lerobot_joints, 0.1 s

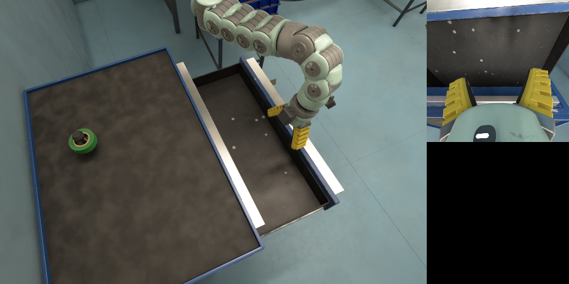R joints -49 29 -33 5 -15 -39 103, 240 441 202, 24 -4 -97, -10 99 -7, 79. Torso joints 596. Camera 550 691 820, -17 -42 -89, -92 40 -2
{"j1.pos": -48.8, "j2.pos": 29.0, "j3.pos": -33.1, "j4.pos": 4.9, "j5.pos": -15.4, "j6.pos": -38.5, "j7.pos": 103.4, "grip.pos": 90, "t1.pos": 595.6}

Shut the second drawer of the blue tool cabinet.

{"j1.pos": -56.5, "j2.pos": 28.0, "j3.pos": -32.1, "j4.pos": 4.8, "j5.pos": -17.0, "j6.pos": -38.0, "j7.pos": 111.1, "grip.pos": 90, "t1.pos": 595.6}
